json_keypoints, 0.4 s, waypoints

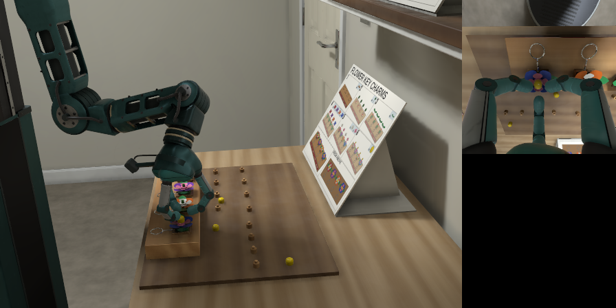R 371 -82 76, 0 0 -100, 26 97 0, 23, tips 0 -20 136, 17 10 136, -17 10 136. Base. Camera 707 -1031 592, -21 91 -36, 98 21 -5
{"arm": {"points": [371.2, -81.8, 196.0, 365.8, -102.7, 76.0, 377.1, -60.9, 76.1], "thumb": [0.0, -20.1, 136.3], "index": [17.2, 10.0, 136.3], "middle": [-17.2, 9.9, 135.9]}, "base": [0.0, 0.0, 0.000]}

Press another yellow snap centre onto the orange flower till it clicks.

{"arm": {"points": [408.4, -37.4, 188.3, 402.3, -58.4, 68.4, 413.4, -16.8, 68.3], "thumb": [0.0, -19.8, 136.3], "index": [17.6, 9.9, 136.4], "middle": [-17.0, 10.5, 135.9]}}
